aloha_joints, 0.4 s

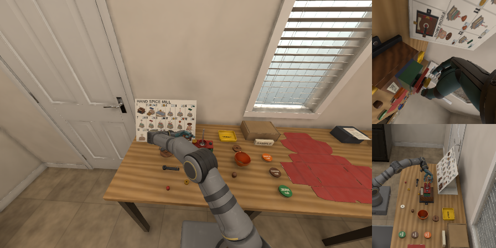R joints -33 56 17 60 -81 103 42, 520 162 147, -21 -91 -35, 98 -22 0, 31, tips 13 10 104, 13 70 105, 5 37 62. Torso joints 539. Base. Camera 26 165 662, 78 5 -63, 6 -100 0
[-0.568, 0.973, 0.297, 1.048, -1.410, 1.799, 0.738, 0.38, 0.013, 0.010, 0.104, 0.013, 0.070, 0.105, 0.005, 0.037, 0.062, 0.539, 0.000, 0.000, 0.000]

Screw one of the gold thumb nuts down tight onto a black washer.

[-0.528, 0.754, 0.367, 1.438, -1.522, 1.591, 0.820, 0.40, 0.013, 0.009, 0.104, 0.013, 0.070, 0.105, 0.005, 0.037, 0.062, 0.538, 0.000, 0.000, 0.000]
